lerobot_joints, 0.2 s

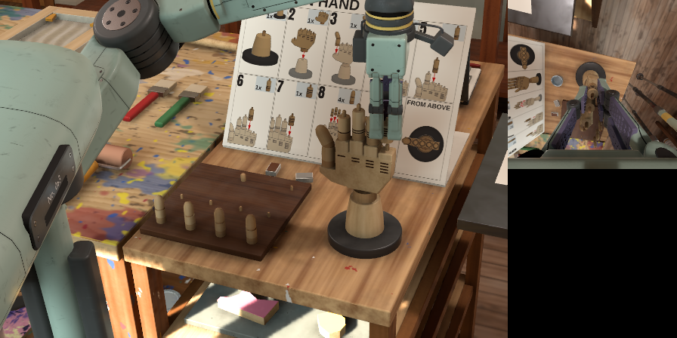R joints 22 118 84 70 65 105 2, 497 -497 208, 0 0 -100, -99 14 0, 16. Torso joints 617. Base. Camera -573 -428 799, 84 10 -53, 8 -100 -6
{"j1.pos": 22.1, "j2.pos": 118.1, "j3.pos": 83.7, "j4.pos": 69.7, "j5.pos": 65.0, "j6.pos": 104.6, "j7.pos": 1.6, "grip.pos": 13, "t1.pos": 616.7, "forward.pos": 0.0, "left.pos": 0.0, "turn_left.pos": 0.0}

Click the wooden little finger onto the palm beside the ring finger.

{"j1.pos": 22.1, "j2.pos": 117.7, "j3.pos": 84.0, "j4.pos": 70.0, "j5.pos": 65.2, "j6.pos": 104.2, "j7.pos": 1.5, "grip.pos": 0, "t1.pos": 616.7, "forward.pos": 0.0, "left.pos": 0.1, "turn_left.pos": 0.0}
